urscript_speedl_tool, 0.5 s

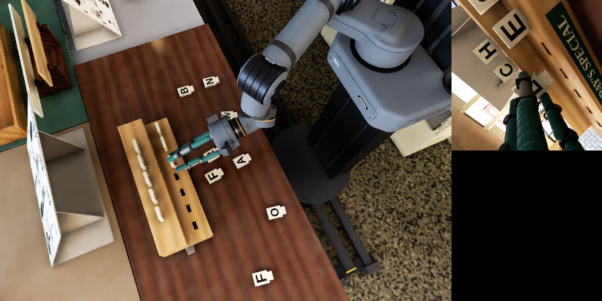R -145 901 330, -88 26 -39, 21 96 17, 42. Base. Camera 1013, 1 93 37, 100 -1 0

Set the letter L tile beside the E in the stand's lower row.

speedl(in_tool([0.043, 0.020, 0.012, 0.47, 0.05, 0.12]), a=5)
rq_move(183)
set_base([0.000, 0.000, 0.000])
